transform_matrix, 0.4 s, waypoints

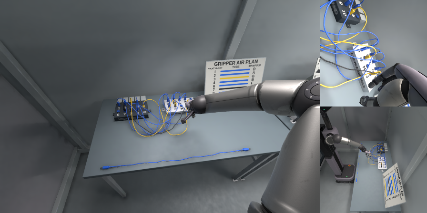R 554 -221 167, 5 -28 -96, 98 20 -1, 10, tips 12 23 105, 13 55 106, 5 36 63, -8 34 55. Base. Camera 130 -12 680, 69 -7 -72, -11 -99 0
matrix: -0.192 0.980 0.052 0.554 0.939 0.199 -0.281 -0.221 -0.286 -0.005 -0.958 0.167; gripper: 0.010; thumb: 0.012 0.023 0.105; index: 0.013 0.055 0.106; middle: 0.005 0.036 0.063; ring: -0.008 0.034 0.055
base: 0.000 0.000 0.000

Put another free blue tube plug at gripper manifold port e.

matrix: -0.192 0.980 0.052 0.554 0.938 0.199 -0.282 -0.221 -0.287 -0.006 -0.958 0.167; thumb: 0.013 0.023 0.105; index: 0.012 0.056 0.106
base: -0.031 -0.079 -0.001
